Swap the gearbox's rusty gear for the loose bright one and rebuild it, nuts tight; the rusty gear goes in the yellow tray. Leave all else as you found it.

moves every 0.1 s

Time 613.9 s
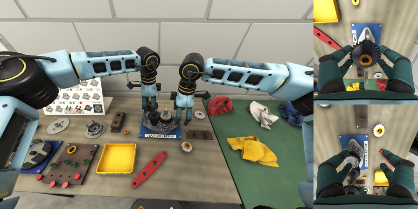C546 R522595329500600499494499400071t519456631i519543631m481544631r481457631e589540294 L487595342500600500505500600059t519537631i519462631m481460631r481539631e424534297 E498545

R457503546 L433502482e442496479
R468517534 L437516483
R481531521 L445532484
R493541509 L456547487
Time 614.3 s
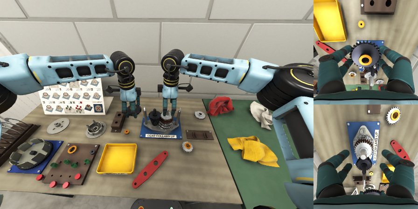C546 R512598342501600498494498400071t519456631i519543631m481544631r481457631e576542301 L467599337501600501506499600059t519537631i519462631m481460631r481539631e407534290 E498545

R499544503 L465557489
R501540500 L472560491
R501532499 L476559492
R501520498 L482553493
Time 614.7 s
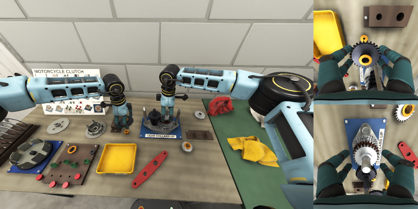C546 R511612343500600499494499400071t519456631i519543631m481544631r481457631e575548302 L456618335500600500506500600059t519537631i519462631m481460631r481539631e398543288 E498545

L487546495e498517503
R501503498 L493537496
L497530498
R501500499 L499525498
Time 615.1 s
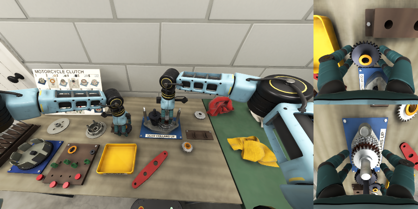C546 R511615343500600500494500400071t519456631i519543631m481544631r481457631e575549302 L453633334500600500506500600059t519537631i519462631m481460631r481539631e398548289 E498545

L500520499
L500513498
hold
hold
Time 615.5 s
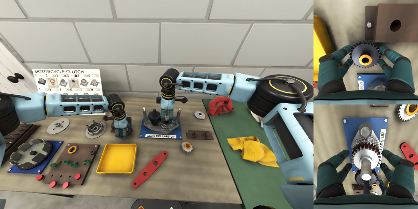C546 R511615343500600499494499400071t519456631i519543631m481544631r481457631e575549302 L452639334500600500506500600059t519537631i519462631m481460631r481539631e398551290 E498545

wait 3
R501500499
hold
hold
R501499499t499506501i500495500m500495500r500504500 L501500499t500495499i500508499m500509499r500491499
Lt500500499i500501500m500500499r500499500
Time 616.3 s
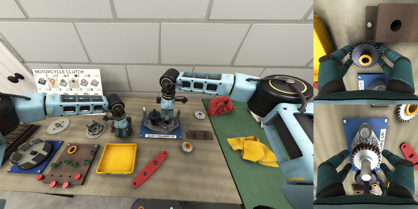C546 R511615343500600499494499400069t519457631i519543631m481543631r481457631e575550302 L452639334500600500506500600059t519537631i519462631m481460631r481539631e398551290 E498545

R501499499501499500500t500506500i500495500r500504500 Lt500502500i500498500m500498500r500502500
Rt500505500i500495500m500495500r500505500 Lt500504500i500496500m500496500r500504500
Rt500505500i500495500m500495500 Lt500507501i500494500m500494501r500506500
Rt500505500i500495500m500495500r500505500 Lt500508500i500494500m500495500
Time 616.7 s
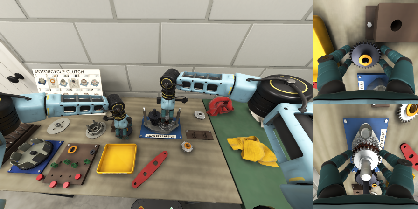C546 R511615343500600500495500400057t519464631i519537631m481538631r481462631e575549302 L452639334500600500506500600067t519541631i519458631m481456631r481542631e399551290 E498545

Rt500499500i500501500m500500499r500505500 L500499499t500504500i500497500m500499500r500503500
Rt500499500i500501500m500501500r500501500 L500498499
Rt500505499i500493499m500493499r500506499
Rt500510498i500485498m500486498r500513498 L500496499
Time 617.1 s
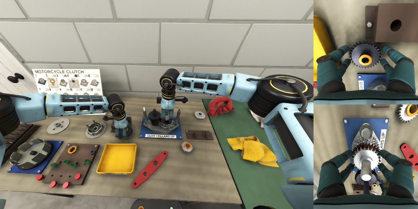C546 R511615343500600500495500400057t519465631i519538631m481538631r481464631e575549302 L452639334500600500506500600074t519545631i519455631m481454631r481545631e398551290 E498545

Rt500513498i500481497m500481497r500518497 L501488499
R501498499 L501477499
R500491499 L504462500
R500483499m500482497 L507449501
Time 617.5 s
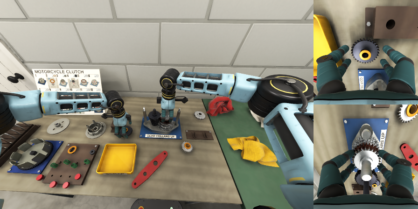C546 R511615343500600500495500400051t519468631i519535631m481536631r481466631e575549302 L453633334500600500506500600074t519545631i519455631m481455631r481545631e397548289 E498545

R500475499t500509498 L514440502
R501471498 L520437503e512474501
R501469498 L525437504e517472503
R501469498 L528439505
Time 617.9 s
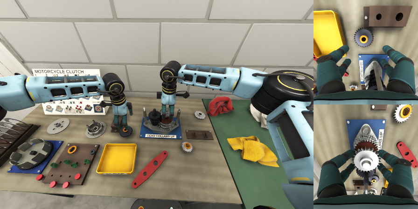C546 R511606343500600500495500400051t519467630i519535631m481536631r481466631e576546302 L458612335500600500506500600074t519545631i519455631m481455631r481545631e400540288 E498545

R502467497 L535444507
R506468492 L543453509
R517475479 L552468511
R529484464 L560482513
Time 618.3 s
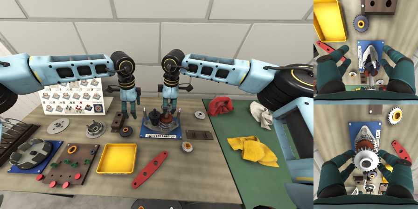C546 R513596340500600500495500400051t519468630i519535631m481536631r481466631e578542300 L471596338500600500506500600074t519545631i519455631m481455631r481545631e411533292 E498545

R539493453e548495476 L564494513
R544502448e551500472 L563502513
R542516449e548507471 L548517509
R536531454e543515473 L529531506
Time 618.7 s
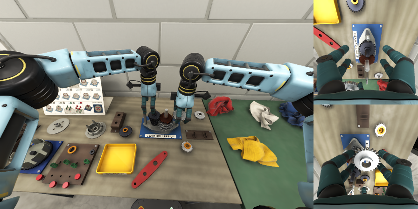C546 R525596325500600501495501400051t519468630i519535631m481536631r481466631e594541291 L491596343499600499506501600074t519545631i519455631m481455631r481545631e429535298 E498545

R528546462e532520479 L512541503
R522556469 L502544501
R517560474 L499539500
R515560478499500500500 L499532499
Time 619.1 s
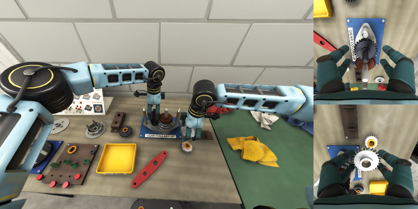C546 R534613314500600501495501400051t519468630i519535631m481536631r481466631e604548284 L494609344500600499506501600074t519545631i519455631m481455631r481545631e433541300 E498545

R511552483 L499520498
R507543489 L499510498
R503532494
R500524497
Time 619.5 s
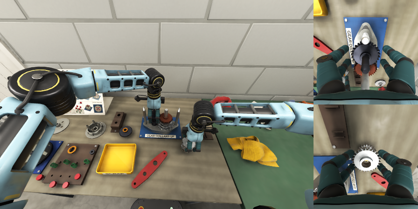C546 R537629310500600500495500400051t519468630i519535631m481536631r481466631e606555283 L494615344500600500506500600074t519545631i519455631m481455631r481545631e432543301 E498545

R499514498
hold
Rt499509499i501484497m501482497r501517496
hold
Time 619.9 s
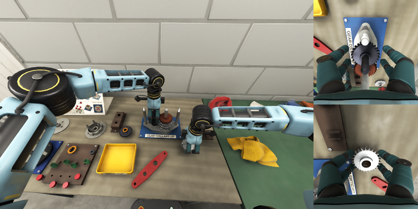C546 R537633310500600500495500400051t519467630i519535631m481536631r481466631e606557283 L494615344500600500506500600074t519545631i519455631m481455631r481545631e433543301 E498545

hold
R499499499
hold
R498499499
Ri501484497m501482497r501517497
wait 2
Rt499507499i501488498m501486498r501513498 Lt500494500i500505500m500505500r500495500
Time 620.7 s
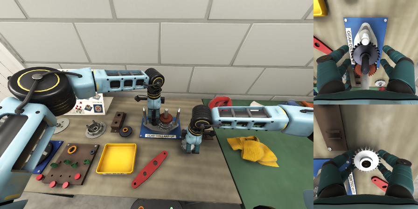C546 R537633310500600500495500400051t519467631i519535631m481536631r481466631e606557284 L494615344500600500506500600074t519545631i519455631m481455631r481545631e433543301 E498545

R499498499t500502500i500496500m500495500r500504500
R499497499t500499500i500501500m500501500r500499500 Lt500494500i500505500m500505500r500495500
R499495499t500497500i500503500m500503500r500497500 Lt500494500i500505500m500505500r500495500
R499487499t500495500i500505500m500505500r500495500e499493500 Lt500495500i500505500m500505500r500495500
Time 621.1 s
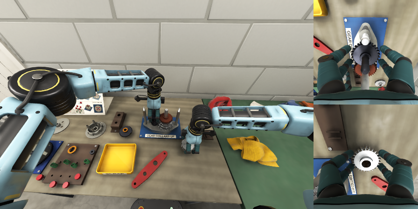C546 R537633310500600500495500400055t519465631i519536631m481538631r481463631e606557284 L494615344500600500506500600062t519538631i519460631m481460631r481540631e433543301 E498545

R499479500500500501500t500482500i500517500m500517500r500483500e502490497 Lt500495500i500505500m500505500r500495500
R500472503500500506500t500472500i500528500m500527500r500474500e509490489 Lt500495500i500505500m500505500r500495500
R501471508500500513500t500477501i500525500r500475500 Lt499500500i500505500m500501500r500495500
R501476512501500518500t500485499 Lt500501500i500499500r500499500
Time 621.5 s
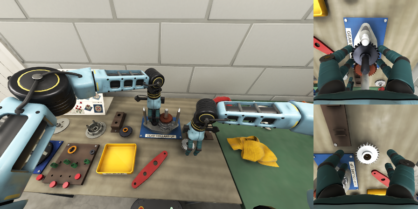C546 R537625311494600500495500400104t519440632i519560632m481561632r481441632e609554280 L495615344500600500506500600055t519535631i519464631m481463631r481535631e433544301 E498545

R501484515501500522500 Lt500496499i500506499m500507499r500494499
R501490516501500523500 Lt500490499i500513498m500514498r500488498
R501494517501500524500t500499500 L499498499t500487498i500518497m500518497r500482497
R501495517501500524500 L499491499
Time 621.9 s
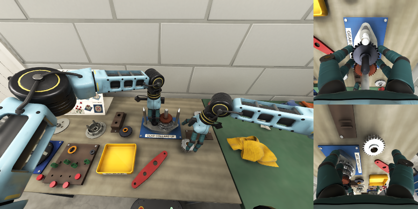C546 R537621317469595501495499400112t519434631i519566631m481566631r481434631e615556271 L494615344500600500506500600053t519533631i519465631m481465631r481534631e432544301 E498545

R501496517501501524500 L499483499i500517497
R501496516502501524500 L499475499
R501496516502501524500 L499470498i500518497
R501496517502500524500 L499469498
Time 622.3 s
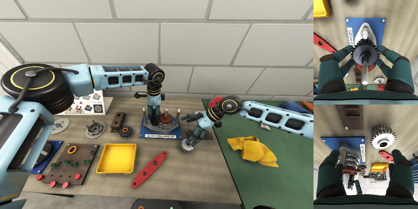C546 R537620322444583502495499400112t519434631i519566631m481566631r481434631e618560265 L494609344500600500506500600052t519533631i519465631m481465631r481533631e432541300 E498545

R501496517501500523500 L498468498
R500497517502500523500 L495468498
R500497517502501524500 L489468497
R500497517502501524500 L473475492
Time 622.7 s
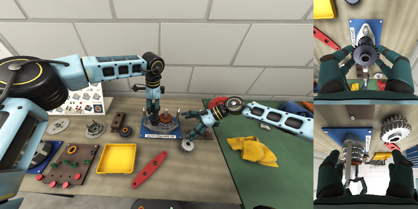C546 R537618328424564503495500400112t519434631i519566631m481566631r481434631e618563264 L493598344500600500506500600052t519533631i519465631m481465631r481533631e431536299 E498545

R500497516501501524500 L454484487
R499497516501500524500 L439494484
R498496516501500524500 L433502483e443497479
R499497517502501524500e490517515 L437517483e448504479
